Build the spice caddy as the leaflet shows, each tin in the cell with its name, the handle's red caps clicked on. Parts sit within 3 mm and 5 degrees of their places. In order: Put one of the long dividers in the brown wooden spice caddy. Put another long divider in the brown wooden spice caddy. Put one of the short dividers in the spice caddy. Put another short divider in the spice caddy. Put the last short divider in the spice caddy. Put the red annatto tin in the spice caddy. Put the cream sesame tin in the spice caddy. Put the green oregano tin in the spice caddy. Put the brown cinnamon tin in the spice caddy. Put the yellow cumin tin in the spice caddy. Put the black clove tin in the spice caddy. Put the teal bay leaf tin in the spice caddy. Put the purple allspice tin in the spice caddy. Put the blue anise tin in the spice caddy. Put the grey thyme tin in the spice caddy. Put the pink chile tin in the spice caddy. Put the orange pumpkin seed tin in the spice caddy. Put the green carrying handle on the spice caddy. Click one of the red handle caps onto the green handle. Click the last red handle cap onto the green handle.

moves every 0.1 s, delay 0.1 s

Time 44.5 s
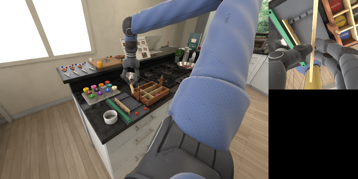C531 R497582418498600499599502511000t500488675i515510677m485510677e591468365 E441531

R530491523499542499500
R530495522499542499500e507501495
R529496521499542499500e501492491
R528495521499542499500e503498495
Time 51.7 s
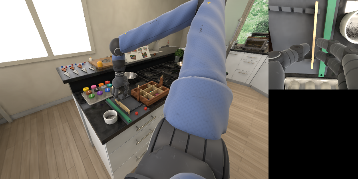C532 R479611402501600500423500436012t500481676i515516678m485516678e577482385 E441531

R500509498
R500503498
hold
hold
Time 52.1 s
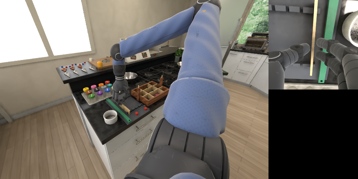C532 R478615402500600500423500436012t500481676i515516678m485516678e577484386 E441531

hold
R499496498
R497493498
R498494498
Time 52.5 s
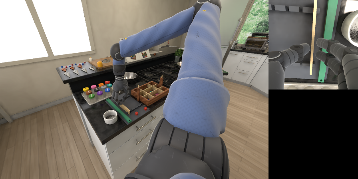C532 R477614402500600500423500436012t500481676i515516678m485516678e576484386 E441531

hold
hold
R501512499
R501523499
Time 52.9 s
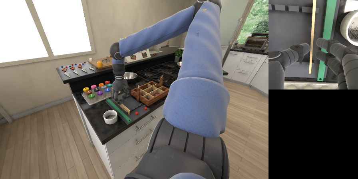C531 R477614402500600500423500436012t500481676i515516678m485516678e576484386 E441531

R501518500500501500500
hold
hold
hold
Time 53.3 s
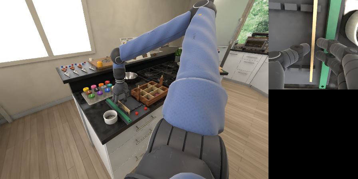C532 R478621402500600500423500436012t500481676i515516678m485516678e575487389 E441531

R500498498
hold
Rt500504500i500495500m500495500
R501498500
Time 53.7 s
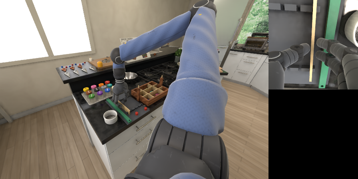C532 R478621402500600500423500436011t500482676i515516678m485516678e575487389 E441531

R502498500t500504500i500495500m500495500
Rt500504500i500495500m500495500
Rt500499500i500495500m500495500
Rt500504498i500496498m500496498
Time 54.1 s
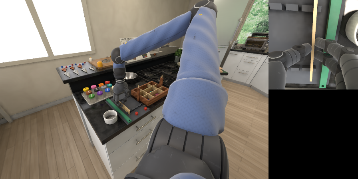C532 R478620403500600500423500436003t500485677i515511679m485511679e576487389 E441531

R500495498t500515493i500490494m500489494
R500487498t500525487i500484491m500484491
R501476499t500526487i500482491m500482491
R501467499t500524487m500481491
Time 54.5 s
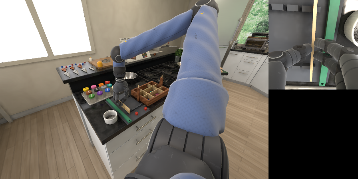C532 R478617403500600500423500436000t500487675i515510677m485510677e576486388 E441531

R503458501t500523488
R507449504
R514445510e517477474
R522446517500499500500e520479472
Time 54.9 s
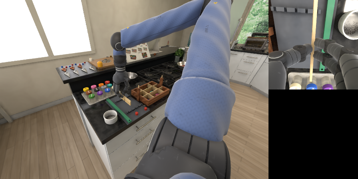C532 R482595405500600500423500437000t500487675i515510677m485510677e583476377 E441531

R532454524e524486474
R541465531499500500500e525492477
R546478536e523497481
R549487538499500500500e520500485
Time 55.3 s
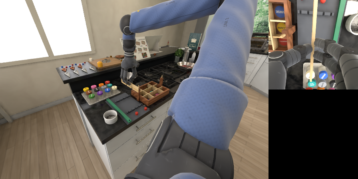C531 R495580416498600499423498436000t500487675i515510677m485510677e592472368 E441531

R550492538e517501488
R551494539500500500500e513500490
R552499539e509501493
R551506538500500500500e506503498
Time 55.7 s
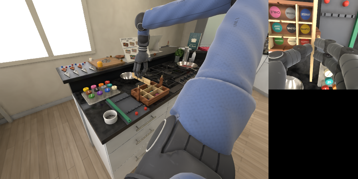C531 R519577435496600497423495436000t500487675i515510677m485510677e601472360 E441531

R546518534
R539534529
R529544521501501499500
R518546513
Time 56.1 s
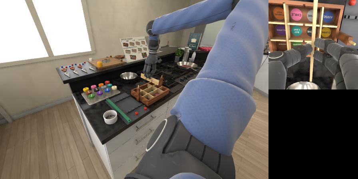C532 R536590448495600495423493437000t500487675i515510677m485510677e604478363 E441531

R509541505
R504533500
R502522499
R500513499
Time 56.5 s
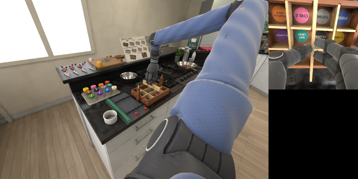C532 R539605450495600496423494437000t500487675i515510677m485510677e606485367 E441531

R501507499
R501502498
hold
hold
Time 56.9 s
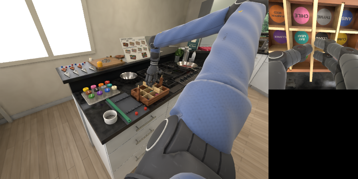C532 R539608450496600496423494437000t500487675i515510677m485510677e606486368 E441531

hold
R499499499501500500500
R499501499502500499500
R499502499
R500503499
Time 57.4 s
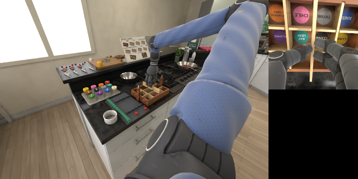C532 R538608450497600498423496437000t500487675i515510677m485510677e606486368 E441531

R500504498
R500505498
R500503498
hold
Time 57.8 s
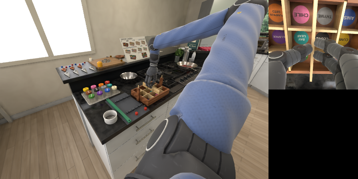C532 R538611450497600498423496437000t500487675i515510677m485510677e606487369 E441531

hold
hold
R501505499
R501512499
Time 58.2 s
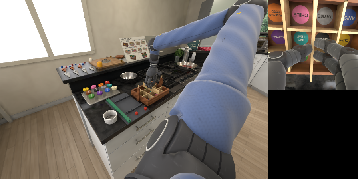C532 R538611450497600498423496437000t500487675i515510677m485510677e606487369 E441531

R500516499
R500515498
R500510498
R500505498
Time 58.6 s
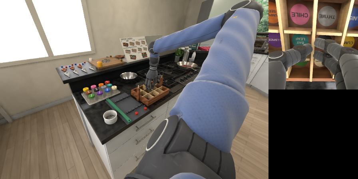C532 R538619450497600498423496437000t500487675i515510677m485510677e606491371 E441531

hold
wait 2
Rt500518491i500486494m500485493
R501498499t500506497i500495498m500495498
Rt500499500i500501500m500501500
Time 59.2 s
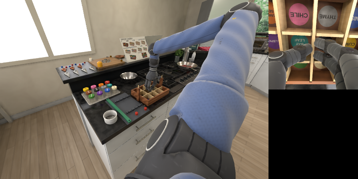C532 R538619450497600498423496436000t500487675i515510677m485510677e606492372 E441531

R500497499t500498500i500502500m500502500
R500491498t500497500i500503500m500503500
R499484499t500496500i500504500m500504500
R491478501t500487500i500513500m500513500
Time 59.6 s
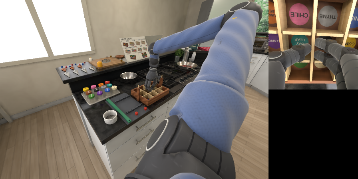C532 R538617450497600498423496437006t500484676i515513678m485513678e606490370 E441531

R480477505500501500500t500480500i500521500m500521500
R467481510499504499500t500479500i500523500m500523500
R457487514500506499500t500487500
R455493514500507500500e472513528
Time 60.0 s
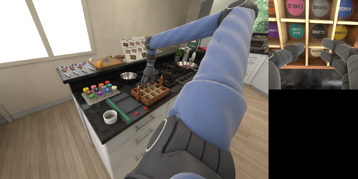C531 R530609453497600498421496439043t500465676i515531678m485531678e601490375 E441531

R459496512500507500500t500498501e474516526
R462496511500507500500e477521526
R464496510501507500500
R466497510501508500500
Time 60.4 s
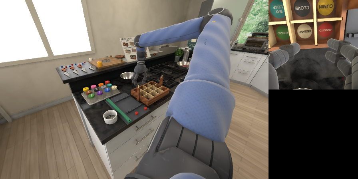C532 R512608459498600498415497447057t500459677i515539678m485539678e590496385 E441531

R466497509500508500500
R466497509500507501500
R466497510501507501500e466495512
R467497510501508500500e459483507
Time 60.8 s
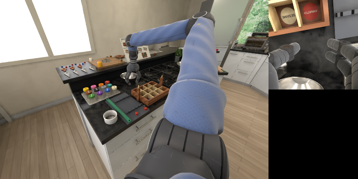C532 R497607464498600498410498457058t500459677i515539678m485539678e578497392 E441531

R465496510501508500500e456484507
R461495511501509501500
R459496512500509501500
R457497514500510500500
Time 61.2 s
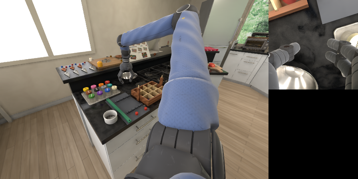C532 R481606469499600499405499470058t500459677i515539678m485539678e560490396 E441531

R453496515501510500500
R450496515501510500500
R448496515501510500500
R448498516501509500500
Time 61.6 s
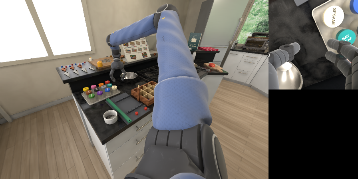C532 R458606477500600499401500486058t500459677i515539678m485539678e530489400 E441531

R453500514501508501500
R461501512501506501500
R471503509501504501500
R479505506
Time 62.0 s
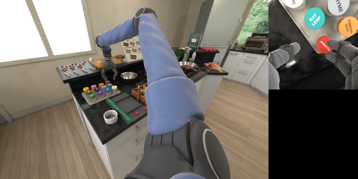C532 R439607484500600499400500497058t500459677i515539678m485539678e510493401 E441531

R489505502
R496503500
R500501499
R500499499501500500500
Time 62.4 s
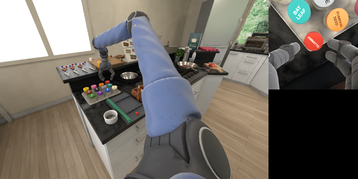C532 R434610485500600499400500498058t500459677i515539678m485539678e506495401 E441531

hold
hold
R501499496
R502500494
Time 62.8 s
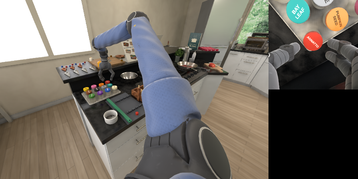C532 R434610485500600500400500498058t500459677i515539678m485539678e507495401 E441531

R502501494
R502501495500501500500
R501501496
R500499497
